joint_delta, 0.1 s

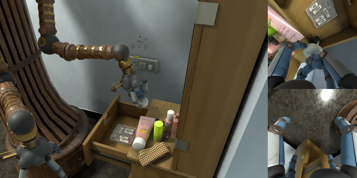R joints 13 -1 20 105 0 -104 -124, 455 -491 118, 0 0 -100, 0 100 0, 195, tips 0 -110 179, 109 0 179, 0 109 179, -109 0 179. L joints -71 37 70 86 -38 -78 9, 721 -14 204, 34 6 -94, -92 -16 -35, 0, tips 0 -18 152, 41 0 180, 0 23 112, -43 0 181. Torso joints 363. Camera 986 -852 911, -28 76 -59, 94 34 0

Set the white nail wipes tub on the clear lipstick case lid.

L448506512479443505646500t500492491i488500496m500502501r511500497
